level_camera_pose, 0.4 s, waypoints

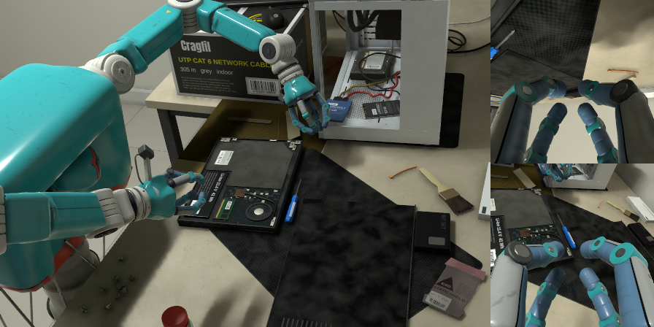R -196 720 915, 66 37 66, 50 45 -74, 26, tips 0 -19 123, 20 0 123, 0 20 123, -20 0 123. L 63 829 1240, 35 74 -58, 30 49 82, 20, tips 0 17 123, 16 0 123, 0 -17 123, -17 0 124. Camera 936, -8 59 80, 99 14 0
R451680479566537566550545426026t500500500i500500500m500500500r500500500 L516707560535574442530549582020t500500500i500500500m500500500r500500500

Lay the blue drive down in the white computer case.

L519707562535574443530549582020r500500499
